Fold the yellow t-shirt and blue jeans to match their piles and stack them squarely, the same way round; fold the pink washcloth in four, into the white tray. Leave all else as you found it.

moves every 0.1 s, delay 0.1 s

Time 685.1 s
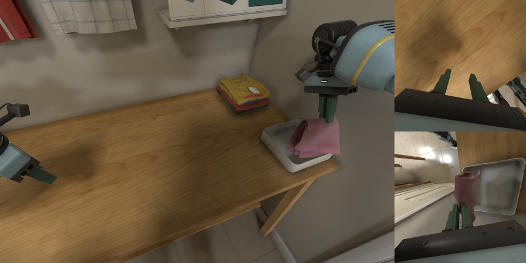C545 R592589347516590459457544579007e592540293 L409597306506598521588504453043e356547234 E500545

hold
hold
hold
hold
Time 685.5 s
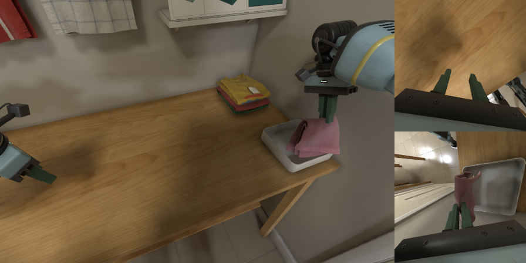C545 R592589347516590459457544579007e592540293 L409597306506598521588504453043e356547234 E500545

hold
R498499500501503499500e503495497
R496498499502505499500e506493497 Le500498499
R496497499503506499500e507493496
R495497500504507499500
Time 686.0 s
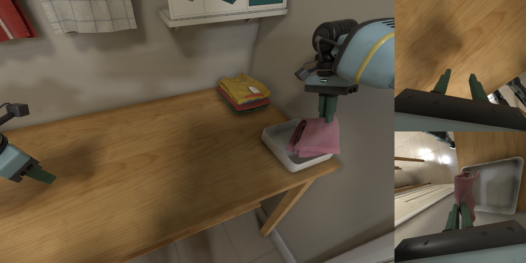C545 R591589346515590460461543582007e593538292 L409597305506598521588504453043e356546234 E500545

R494499500504509499500
R493499499504509499500e508493496
R493498499504510499500e507492497
R493497499504510499500e507493496
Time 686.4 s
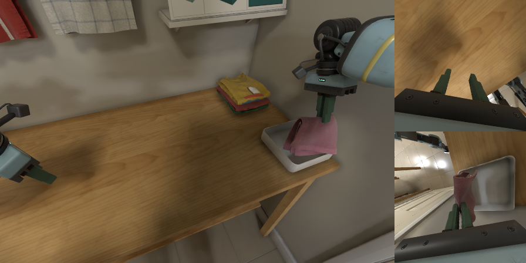C545 R588588346512593464471538588007e596536291 L408597305506598521588504453043e356546234 E500545

R492498500505511499500e509498495
R490497500505511499500e509498494
R490499499505512499500
R489498499506512498500
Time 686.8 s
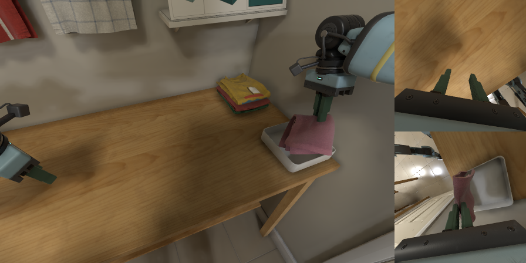C545 R585587346508595469487532594007e600534289 L408597306506598521588504453043e356546234 E500545

R489499499506512498500
R489499500505513499500
R488499500505515499500
R487499500504516499500
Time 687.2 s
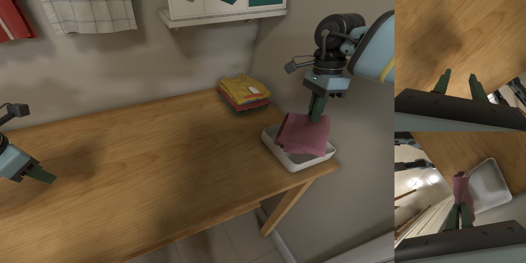C545 R580587346505597476505524597007e603533287 L409597306506598521588504453043e356546234 E500545

R488500499503514500500
R490500500502512501500
R491500500501511501500
R491500500501511500500
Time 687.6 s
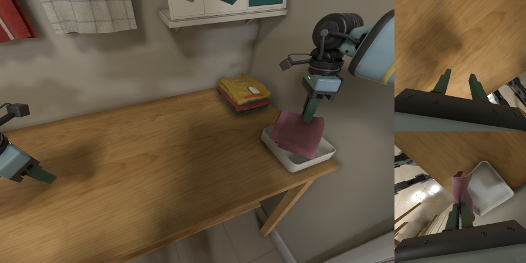C545 R575587346501598480525519595007e605533286 L409597306506598521588504453043e356546234 E500545

R490500500501511500500
R490500500501511500500
R490501500501511500500
R490501500501511501500
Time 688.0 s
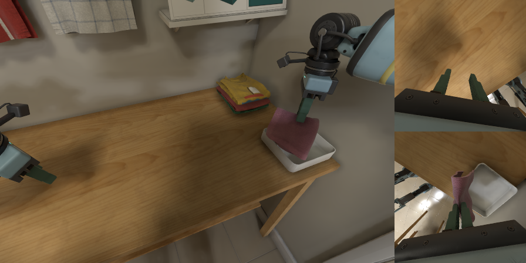C545 R571587346497598482541517590007e605533286 L408597306506598521588504453043e356546234 E500545

R490500500502511501500
R490500500502511500500
R490500500501510500500
R491500500501510501500
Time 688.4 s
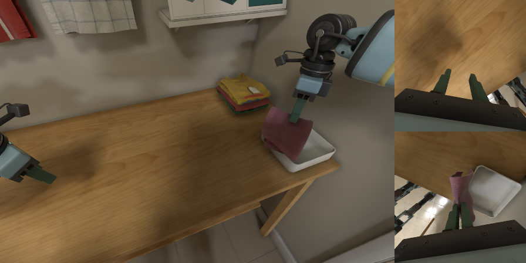C545 R566587346494599485555516582007e605534286 L408597306506598521588504453043e356546234 E500545

R491501499501511500500
R492501499501511500500
R492500500501510501500e500496500
R493500500501510501500
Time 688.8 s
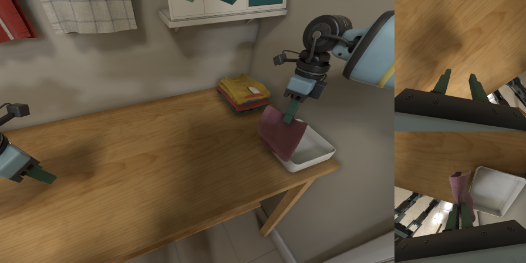C545 R562587345491599488567515573007e605534286 L408597305506598521588504453043e356546234 E500545

R493500500501511500500
R494501500501511500500
R495501500501510500500e503503498
R496500499501510500500e503505499
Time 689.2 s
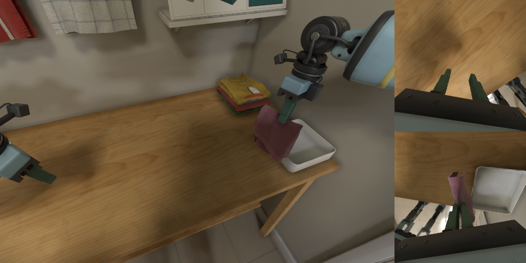C545 R559587345489599491577514562007e606533285 L409597305506598521588504453043e356546234 E500545

R495501499501511501500e503503499
R496502499501511501500
R497505499500509500500
R497507499500506500500
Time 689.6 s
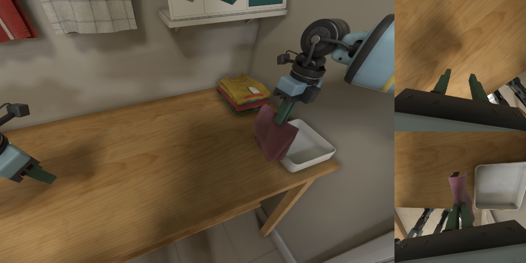C545 R557588345487599494586514549007e607534285 L409597305506598521588504453043e356546234 E500545

R497509500500505500500
R499510500499504499500
R499510499499503499500
R499510499500503500500
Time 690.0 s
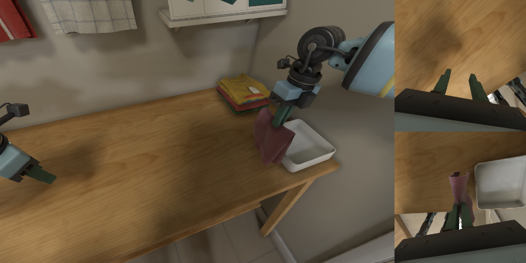C545 R556591345487599495590514542007e607535285 L408597305506598521588504453043e356546234 E500545

R499509500500504500500
R500509500
hold
R500501500500501500500
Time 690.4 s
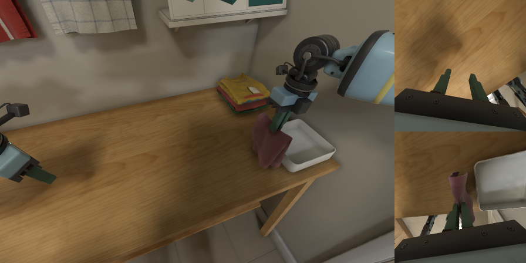C545 R556596345487599495591514538007e607537285 L408597305506598521588504453043e356546234 E500545

hold
R500500500
hold
hold
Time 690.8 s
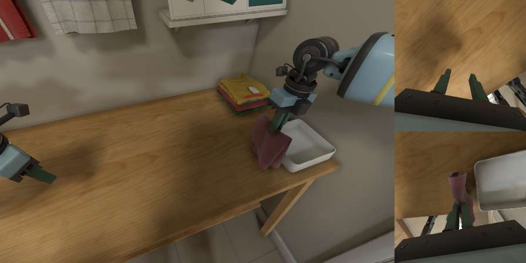C545 R556596345487599495592514538007e607537285 L408597305506598521588504453043e356546234 E500545

hold
hold
hold
hold
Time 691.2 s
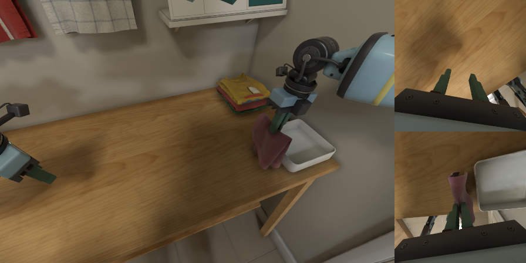C545 R556596344487599495592514538007e607537285 L408597305506598521588504453043e356546234 E500545

hold
hold
hold
hold
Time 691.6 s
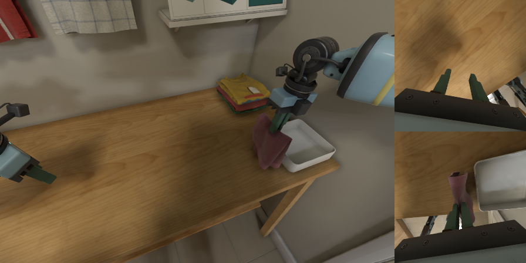C545 R556596344487599495592514538007e607537285 L408597305506598521588504453043e356546234 E500545

R503500501
R506501502500500499500
R507502503
R507502503500501499500
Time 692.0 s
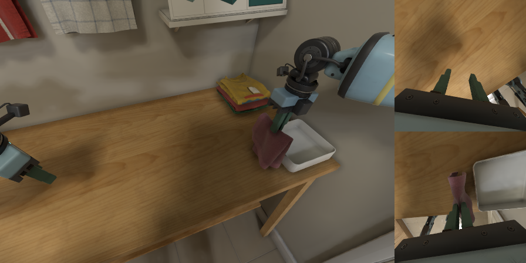C545 R557596345488599495591513538007e607537285 L409597305506598521588504453043e356546234 E500545

R509503504501501498500
R510503504
R510503504501501499500
R510504504501501498500
